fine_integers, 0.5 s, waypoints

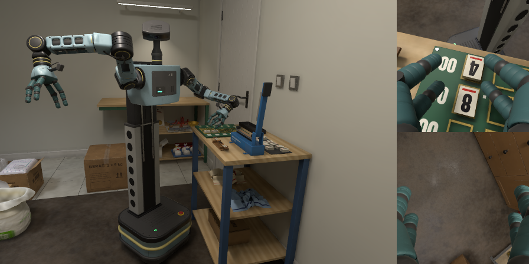R 165 -655 320, 40 -13 -91, 38 -88 30, 112, tips 19 -66 131, 19 66 131, -19 66 131, -19 -66 131. L 250 314 78, -29 -69 -66, -92 38 1, 46, tips 19 31 131, 19 -31 131, -19 -31 131, -19 31 131. Base. Camera 1184 -1019 468, -60 76 -27, 78 63 2
16461,-65456,32031,27913,6431,5389,11170,1858,-6583,13116,1857,6568,13122,-1857,6568,13122,-1857,-6568,13122,25015,31425,7786,13185,-19699,5837,4607,1859,3103,13124,1857,-3124,13097,-1857,-3075,13083,-1857,3084,13109,0,0,0

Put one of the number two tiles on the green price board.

16464,-65413,32056,27903,6427,5398,11170,1858,-6583,13116,1857,6567,13122,-1857,6567,13122,-1857,-6567,13122,34162,36892,8744,19588,-15116,8733,4608,1859,3109,13120,1857,-3132,13090,-1857,-3049,13063,-1857,3083,13062,0,3,0
